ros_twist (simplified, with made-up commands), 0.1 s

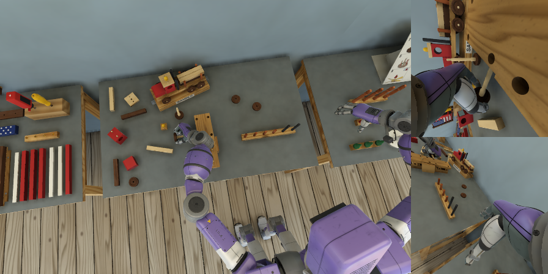R 509 -382 236, 0 0 -100, 88 48 0, 96, tips 15 -12 123, 21 106 124, 4 106 125, -13 107 122. L 690 358 43, -3 71 -70, -99 8 13, 26, tips 15 -18 124, 16 -75 125, 7 -44 64, -10 -42 56. Base. Camera 370 289 1181, 24 -6 -97, -26 -96 0

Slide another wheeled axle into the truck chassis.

right_twist: {linear: {x: 0.000, y: 0.000, z: 0.000}, angular: {x: 0.00, y: 0.00, z: 0.00}}
right_gripper: {position: 0.096}
right_thumb: {thumb_x: 0.000, thumb_y: 0.000, thumb_z: 0.000}
right_index: {index_x: 0.000, index_y: 0.000, index_z: 0.000}
right_middle: {middle_x: 0.000, middle_y: 0.000, middle_z: 0.000}
right_ring: {ring_x: 0.000, ring_y: 0.000, ring_z: 0.000}
left_twist: {linear: {x: 0.008, y: -0.013, z: -0.001}, angular: {x: 0.00, y: 0.00, z: 0.00}}
left_gripper: {position: 0.011}
left_thumb: {thumb_x: 0.000, thumb_y: 0.000, thumb_z: 0.000}
left_index: {index_x: 0.000, index_y: 0.000, index_z: 0.000}
left_middle: {middle_x: 0.000, middle_y: 0.000, middle_z: 0.000}
left_ring: {ring_x: 0.000, ring_y: 0.000, ring_z: 0.000}
cmd_vel: {linear: {x: 0.000, y: 0.000}, angular: {z: 0.00}}
